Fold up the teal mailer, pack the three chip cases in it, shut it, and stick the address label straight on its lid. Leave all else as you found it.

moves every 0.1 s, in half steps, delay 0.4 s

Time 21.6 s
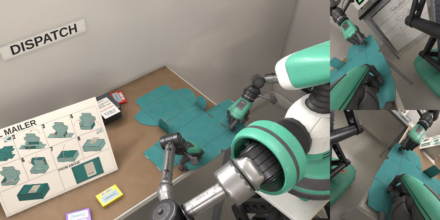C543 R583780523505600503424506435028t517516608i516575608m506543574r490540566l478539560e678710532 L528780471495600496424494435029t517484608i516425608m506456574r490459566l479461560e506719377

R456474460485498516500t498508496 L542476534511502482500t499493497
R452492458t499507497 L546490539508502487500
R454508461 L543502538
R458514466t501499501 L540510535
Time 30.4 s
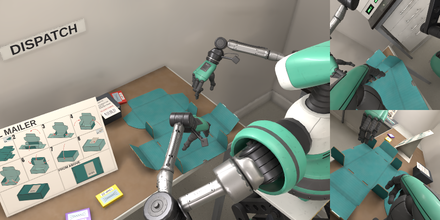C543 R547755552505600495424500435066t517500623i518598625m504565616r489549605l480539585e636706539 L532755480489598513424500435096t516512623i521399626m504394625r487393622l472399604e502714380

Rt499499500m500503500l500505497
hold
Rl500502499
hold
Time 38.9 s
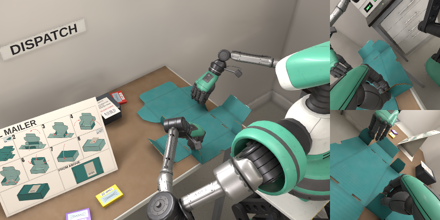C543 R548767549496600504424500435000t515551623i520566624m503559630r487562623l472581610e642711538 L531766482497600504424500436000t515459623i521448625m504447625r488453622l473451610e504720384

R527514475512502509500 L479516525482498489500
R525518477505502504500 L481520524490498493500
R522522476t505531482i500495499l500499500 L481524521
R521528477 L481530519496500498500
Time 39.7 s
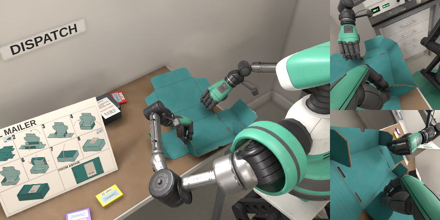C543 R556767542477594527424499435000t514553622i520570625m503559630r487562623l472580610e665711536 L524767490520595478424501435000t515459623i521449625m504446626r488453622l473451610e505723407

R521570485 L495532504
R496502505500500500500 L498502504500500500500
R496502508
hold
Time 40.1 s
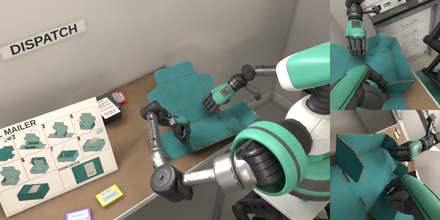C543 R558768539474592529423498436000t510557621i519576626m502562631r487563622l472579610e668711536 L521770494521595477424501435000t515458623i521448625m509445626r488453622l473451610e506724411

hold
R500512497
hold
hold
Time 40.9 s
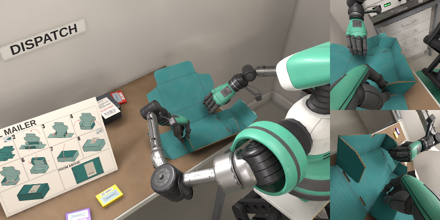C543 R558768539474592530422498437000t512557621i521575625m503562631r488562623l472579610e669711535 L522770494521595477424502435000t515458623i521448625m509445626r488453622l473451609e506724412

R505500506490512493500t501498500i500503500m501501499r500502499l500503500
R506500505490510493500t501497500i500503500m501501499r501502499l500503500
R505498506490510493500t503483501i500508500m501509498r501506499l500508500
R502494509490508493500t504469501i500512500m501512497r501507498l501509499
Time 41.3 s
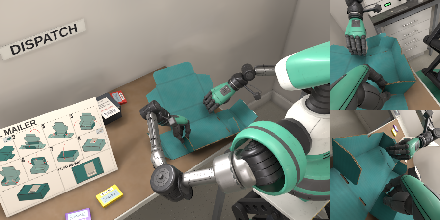C543 R558767539479594527419499442000t511555621i521576625m502565632r487564623l472579610e669711536 L521770494522595477424502435000t515458623i521448625m509445626r488453622l473451609e506724412

R501494512490508493500t504465501i500515500m500513497r500513499l501511497
R501496514490506493500t501478502i500509500m500504497r500509499l500508497 Lt506463477
R500498517488504491500t500491501i500503499m500499497r500504500l500505498
R500498517487502492500i500498500r500498500l499502499
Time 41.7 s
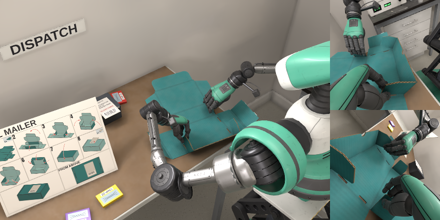C543 R560767541486597522414499449014t513546622i521581626m504569630r488569622l472587610e668711536 L521770494521595477424502435000t515458623i521448625m509445626r488453622l473451609e506724412

R500498510492502496500i500496500m500498499r500496500l500499501
Ri500496500l500497501
Ri500495500l500497501
Ri500496500l500496501
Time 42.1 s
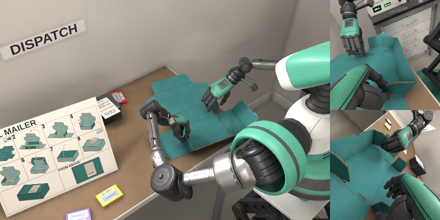C543 R560766543493599514412500452050t515519624i521592625m504575626r488578621l472596607e666710537 L521770494521595477424502435000t515458623i521448625m509445626r488453622l473451609e506724412

R498500501i500496500l500498500
Ri500496500l499499500
Rt500503500i500496500m500495500r500496500l499499499
R500500503497500500500t500508500i500491500r500490500l499495499
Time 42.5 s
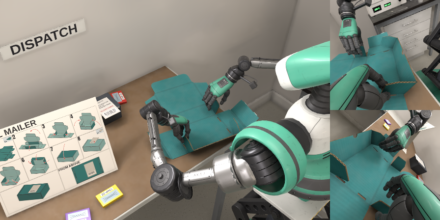C543 R560766544494599512412500453047t515519624i521587625m504574625r488575621l473589609e664710537 L521770494521595477424502435000t514458623i521448625m509445626r488453622l473451609e506724412

R501500504496502498500t500510500i500488500m500495500r500496500l499495499
Rt500504500i500488500m500495500r500496500
R501498504499502498500t500502500i500488500m500495500r500497500l500494499
R501498504497502500500t500502500i500495500l500490499
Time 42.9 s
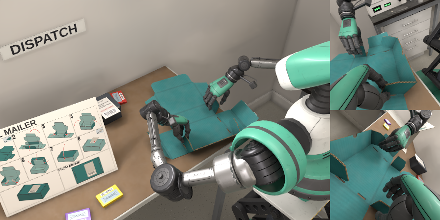C543 R560766544494599512412500453044t515519624i521583625m504574625r488574621l473584611e664710537 L521770494521595477424502435000t514458623i521448625m509445626r488453622l473451609e506724412

R501500504496502498500t500499500m501500500l500489500
R501500504t501506499i500497499m500498499l500493500
R501498504499502498500t500500501i500498500m500499500l500499500
R500498503497502500500t500504499i500497499l500499500
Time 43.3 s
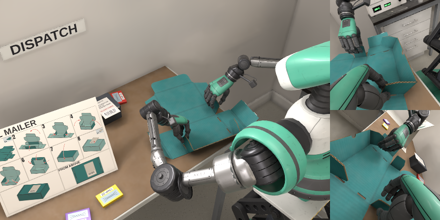C543 R561766545495599510411500454026t515527624i521569625m504567625r488568621l472578610e664710537 L521770494521595477424502435000t514458623i521448625m509445626r488453622l473451609e506724412

R500500503497502500500t501511497i500494498m500497499
Rt500499500i501500500m500501500
Rt500497501
Rt499493502m500502501
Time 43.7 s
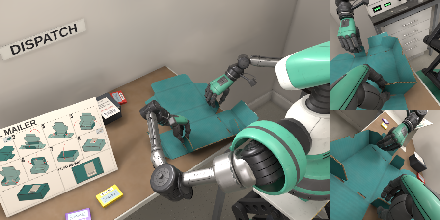C543 R561766546496600508411500455020t515529624i521565625m504564625r488565621l472568609e664710537 L521770494521595477424502435000t514458623i521448625m509445626r488453622l473451609e506724412

R500500500
Rt500504500i500497500m500496500r500496500l500494500
Rt500505500m500495500
Rt500505500i500496500m500495500r500496500l501494500
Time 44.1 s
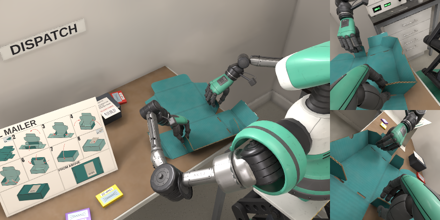C543 R561766546496600507410500456017t515532624i521563625m504564625r488565621l472567609e664710537 L521770494521595477424502435000t514458623i521448625m509445626r488453622l473451609e506724412

Rt500504500i500496500m500495500r500496500l501494500
Rt500504500i500496500m500495500r500496500l500494500
Rt500504500i500496500m500495500r500496500l500494500
Rt500504500i500496500m500495500r500496500l500495500
Rt500504500i500496500m500495500r500496500
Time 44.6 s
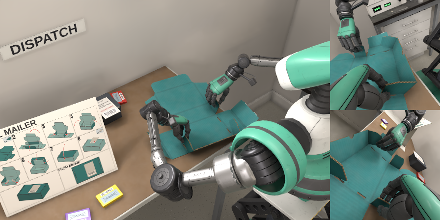C543 R561766546496600507410500456013t515533624i521562625m504561625r488562621l472562609e664710537 L521770494521595477424502435000t514458623i521448625m509445626r488453622l473451609e506724412

Rt500505500i500496500m500498500r500496500
Rt500500499i500496500m500500499r500496500
Rt500508497i499498499m500497498r500494500l500497500
Rt502524489i499490495m500492496r500497499
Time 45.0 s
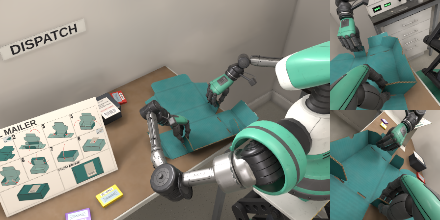C543 R561766546496600507410500456004t515537624i521557625m504555625r488557621l472555610e664710537 L521770494521595477424502435000t514458623i521448625m509445626r488453622l473451609e506724412

Rt505539479i498483491m501488495r500495498
Rt507543475i498480490m501487494r501493497
Rt506541475r501493497
Rm501487493
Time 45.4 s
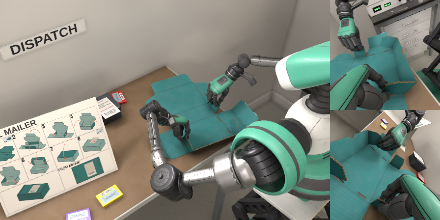C543 R561766546496600507410500456001t515538625i521553625m504554625r488552622l472552610e664710537 L521770494521595477424502435000t514458623i521448625m509445626r488453622l473451609e506724412

R498500501i497480489r501492496
Rt506540476
R498500501 Lt507463477m496516491
hold
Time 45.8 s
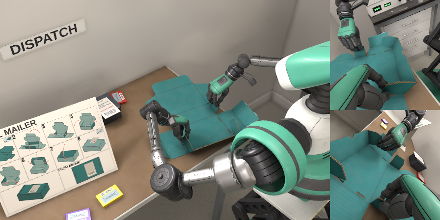C543 R561766546496600507410500456000t515541624i522553625m503553626r487552622l472550610e664710537 L521770494521595477424502435000t514458623i521448625m509445626r488453622l473451609e506724412

R498500501
hold
Lt506465479
Rr502491496
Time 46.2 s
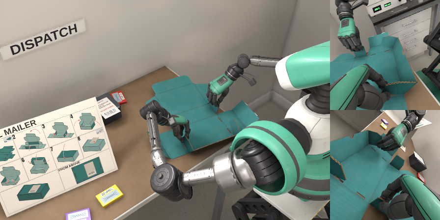C543 R561766546496600507411500455000t515541624i521553625m506553626r487552622l472550610e663710537 L521770494521595477424502435000t514458623i521448625m509445626r488453622l473451609e506724412

hold
Lt505466479i498525486m505516490
hold
hold
Ri498480490m499486492
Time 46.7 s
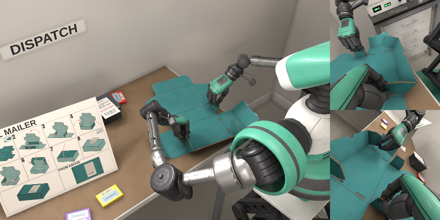C543 R561766546496600507411500455000t516541624i521553625m506553626r487552622l472550610e663710537 L521770494522595477424501435000t515456622i521446625m501446626r488453622l473451609e506724412

Lt504466480m504517490
hold
Rt506539476m503488493r502490495
R498500504 Lt502466480m501517490
R492500506500498500500 L500506497i498525487m500517490
R480498507500492500500 L502504493498498501500
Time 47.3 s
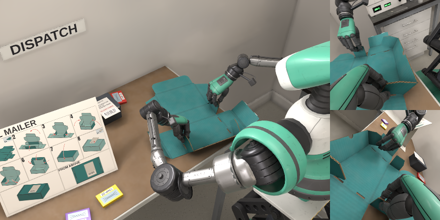C543 R561766546496600507411500455000t515541624i521553625m501552625r487552622l472550610e663710537 L521770494522595477424502435000t515456622i521446625m503446626r488453622l473451609e506724412

R473498507500486500500m501487493 L506504491t503467480m503519488
R470498510500484500500 L505506489501496502500i498527486m505519488
R470498510500484500500 L505506486
R472498508500484500500t505538477m498486492 L507506485498498501500t501469482i498528485m502516491
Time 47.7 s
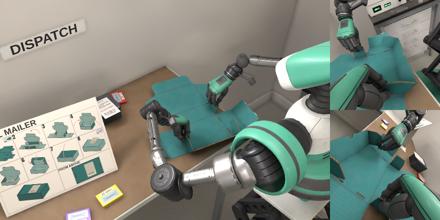C543 R560766546496600506411500454000t515541624i521553625m504553625r487552622l472550610e662711537 L522770494521595477424501435000t514456622i521446625m501446626r488453622l473451609e506724412

R472498508502486499500 L507508485498498501500
R472498508500486500500 L505510484498498501500t500470482i498530484m502514491
R470498507501484502500 L505510484498498501500
R472498508501484502500 L505508484498498501500
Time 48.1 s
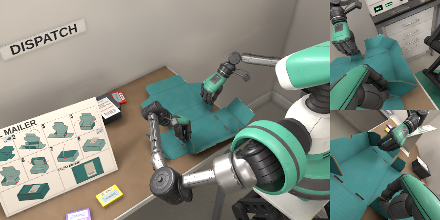C543 R554766548496600505418500443000t516541624i522553625m508552625r487551622l472550610e654712538 L523769492522595478426501433000t515454621i521445626m503448625r488453622l473451609e506724409

R479498505500490500500 L505510486498498501500
R490498503500496500500e487490502 L502510489t499472483i498532482m502512493
Re500492503
hold
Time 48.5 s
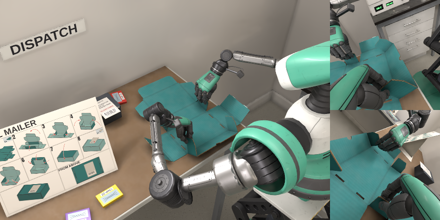C543 R548766550495600505425500434000t516542624i521554625m505552625r487551622l472550610e645712538 L524768491521595478427501432000t515453621i521444626m503449624r488453622l473451609e506724406

Lm503512493
R500500500503504500500 L496510495498504501500
R504504499503512500500 L485508493498514501500
R510508497505520504500t504538478i498479489r502490495 L475508493497520500500t498473484i498533481m501509495
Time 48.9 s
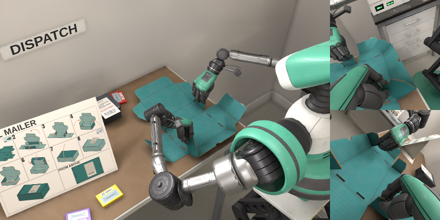C543 R546766550495600504428500431000t516542624i521554625m505552625r487551622l472550610e640711538 L525768490521595478428500431000t514453621i521444626m502451623r488453622l473451609e505724404

R514508492513514511500 L479508495498514501500i498534481m501507496
R517506485522506516500 L489508498
R519508479527502520500 L493510500m502508495
R518512474524502519500 Lt497472483m500506496
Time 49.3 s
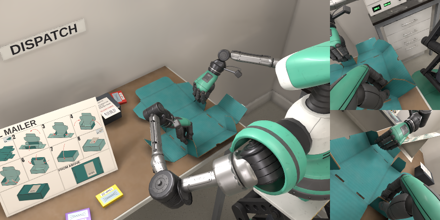C543 R547766550495600506424500435000t516541624i521553625m505552625r487551622l472550610e642711538 L523768489520595477424500435000t515453621i521443627m504451624r488453622l473451609e505724406

R520514473514502512500 L493510500m500505497
R522518472506500505500 L494510502
R520524473 L494510502m501507496
R518530474 L494510502
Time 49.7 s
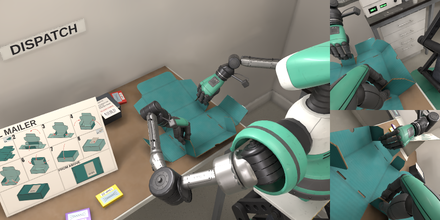C543 R549766548485597520421500438000t515541624i521553625m505552625r487551622l472550610e654712538 L521768489519595476422500438000t516453621i521443627m505451624r488453622l473451609e505723408

R513528481
R507528490t507541474m500489494r501496498 Lt496473484m500507496
hold
hold
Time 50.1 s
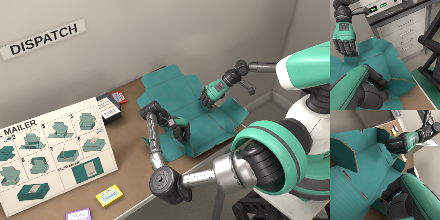C543 R553766543477593528421499438000t515541624i520553625m505552625r487550621l472550610e662712537 L521769490519595476421500438000t515453621i521443626m505450625r488453622l473451609e505723409

Li498534480m501508495
R506526495496504495500
R509526488496514495500 L496508498
R511528482496520495500 L496506495
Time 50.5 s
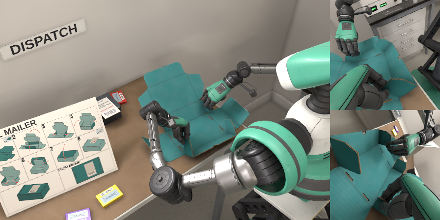C543 R554766541477593528421499438000t514541624i520553625m506552624r488550621l472550610e664712536 L521769490519595476421500438000t515453621i521443626m504450625r488453622l473451609e506723409

R515530479495514494500 L497506492m500507496
R518534477 L498506491
R518538477
R517542480 L498508494t497474485m501508496
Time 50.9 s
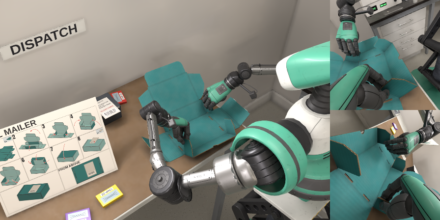C543 R554766540478593530418499443000t514542623i520553625m507553625r487552622l472550610e665712536 L521769490519595476422500438000t515453621i521443626m505450625r488453622l473451609e506723409

R515542484t508540475r501494497l502497499 L498508491
R515542487 L498508491
R513542491
R511538495 L498510494
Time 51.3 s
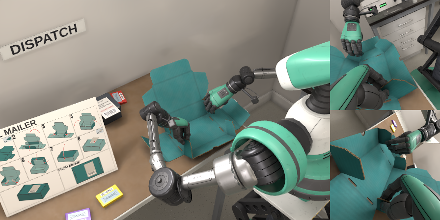C543 R556768536480593531416500446000t513542623i520553625m507553625r487552622l471552610e667713535 L521768489519595476422500438000t514453621i521444626m504450624r488453622l473451609e505723408

R509532498r501495498 Li498535480m500507496
L498510494
R506522505 L498510494497502500500
L498510497
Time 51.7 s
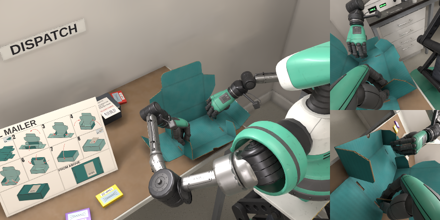C543 R558772534480593530416500446000t513542623i520553625m507553624r487552621l472552610e668714534 L521768488519595476422500438000t515453621i521443626m505450625r488453622l473451609e505723407

hold
R505520506
R501520512495498496500 L502510499498496501500
R499522518495494496500i499479489r501496498l499498499 L503508500498492501500
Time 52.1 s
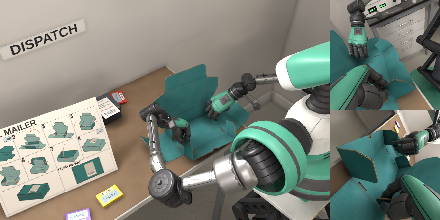C543 R558773533480593530416500446000t513542623i520553625m507553624r488552621l473552610e669714534 L521768488519595476421500438000t514453621i521443626m504450624r488453622l473451609e505723406

R498522524498492497500 L504508502497490500500
R496522525498490497500t507539476l500498499 L504508505497490500500
R495522524498490497500 L504506505497488500500
R495520524498492497500 L504506502499490498500
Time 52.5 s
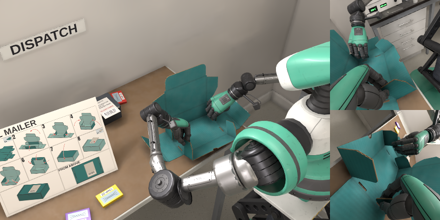C543 R558773533480593529417499444000t514542623i520554625m507553624r488552621l473551610e668714534 L521768488519595477423500436000t514453621i521443626m504450624r488453622l473451609e505723406

hold
R501518512 L500506500
hold
hold
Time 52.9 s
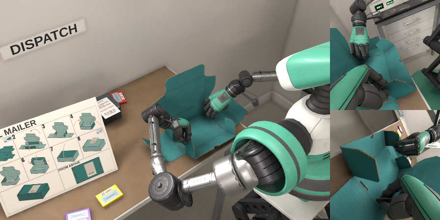C543 R556774536477593528422500437000t514542623i521554625m507553625r488553621l473552610e666714535 L523768489521595478428500430000t514453621i521443626m504450624r488453622l473451609e505724404

L494502505500518503500t497481490i499526487m501505497
L486500508501532504500t499494497i500508497m500502499
L485500506502526503500t500501500i500499500m500499500r500499500l500499500
L490500503502510503500t499501500m500498500r500498500l500498500
L493494500506502505500t499502500i499500499m500497500r500497500l500497500
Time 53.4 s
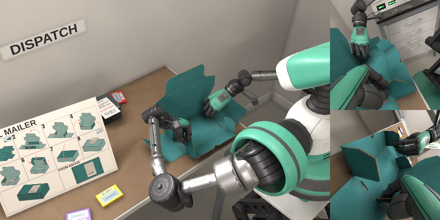C543 R556774537477593528423500436000t514542623i521554625m507553625r488553621l473552610e665714535 L523768489522595479429501429000t514453621i521443626m504450624r488453622l473451609e505724403

L494486499513500508500t499503500i499500499m500497500r500497500l500497500
L498472501515500511500t499508501i500497499m500490501r500492500l500494500
L502462499517500510500t499516502i500492498m500484500r500484500l499486500
L508462497523498498500t500521502i501487498m500478500r500480500l499481500
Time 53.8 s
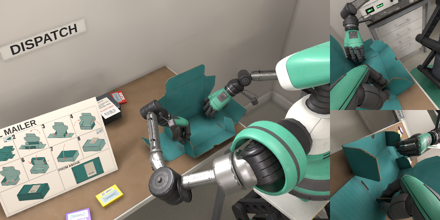C543 R556774537477593528423500436000t514542623i521554625m507553625r488553621l473551610e665714535 L520768489516596478419500441000t515454621i521440627m504449624r488452622l473450609e505723408

R502516503496500495500 L513468491531496485500t500518502i500488499m500482500r500486500e500498443
L516486488533496474500t500512501i500493500m500491500r500489500l500490500e507508438
Re497498502 L515502487532498466500i500498501m500499501l500493500
L513516488533498464500
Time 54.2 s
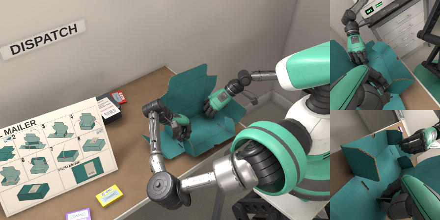C543 R556775537477593528423500437000t514542623i521554625m507553624r488552620l473550609e665714535 L520763489510599486419500441003t515459622i520438626m504443625r488447622l473446609e504721403

Rr500498499 L508518491530496466500
L505516494518498477500
hold
hold
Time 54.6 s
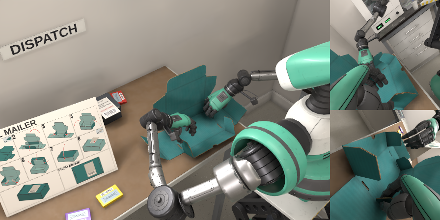C543 R556775538477593528423500436000t514542623i521554625m507553624r488552620l473551609e665714535 L524758487525596511423527443039t514479624i521425625m504424625r487427622l472426610e505723390

hold
hold
hold
L501502504
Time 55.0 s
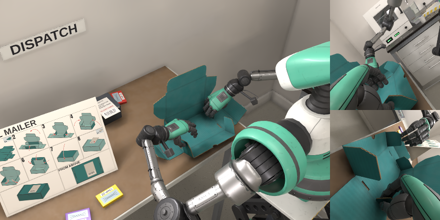C543 R556775538478593528423500436000t514542623i521554625m507553624r488552620l473551609e665714535 L526760486540588525429547447039t514480624i521426626m504426626r487426622l472424610e509727385

hold
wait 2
Lt505498501i500496500m500499500
Lt528485499i502478499m500488502r500495501l500499500
Lt549464487i503457491m500469502r498475501l497490498
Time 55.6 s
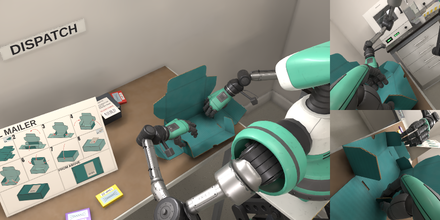C543 R556775538477593528423500436000t514542623i521554625m507553624r488552620l473551609e665714535 L526761486540588525429547447039t514480624i521426626m504426626r487426622l472424610e509727386

Lt549444469i505441475m500436488r497455494l493475493
Lt524435456m500436478r496442480l489461482
Lt496447460i503472480m500460481r497455477l491464478
Lt486469476i501489490m500485488l495480485
Lt487487491i501495495m500493493r499491491l498492492
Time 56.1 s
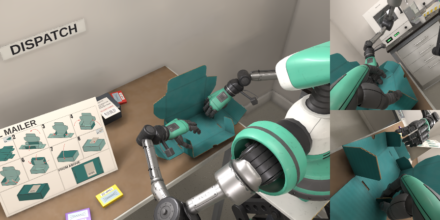C543 R556775538478593528423500436000t514542623i521554625m507553624r488552620l473551609e665714535 L526761486540588525429547447045t552460620i523395622m504405628r487411624l471418609e509727386

Lt493495498i500498497m500493493r499496495l499497496
Lt496497499i500499498
L500520500t498499500i500498497
L502560499500504500500
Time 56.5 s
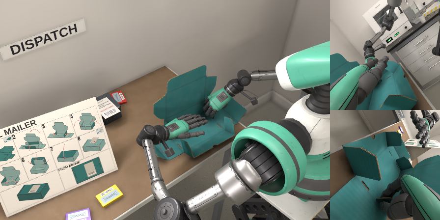C543 R556775538477593528423500436000t514542623i521554625m507553624r488552620l473551609e665714535 L526761486540588525429547447031t562401577i526357598m504353609r483359602l461380589e509727386

L502584499500506500500
L500578503
L496556508
L494534509
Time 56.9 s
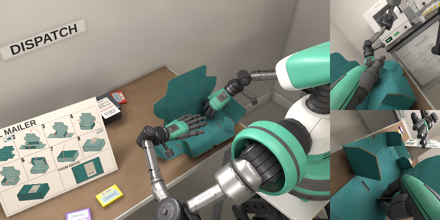C543 R556775538477593528423500436000t514542623i521554625m507553624r488552620l473551609e665714535 L526764486540588525429547447028t556396574i526359600m504346602r482355597l460377585e510728386

L491518514
L485512521
L483516525
L483520527497500500500t497499501
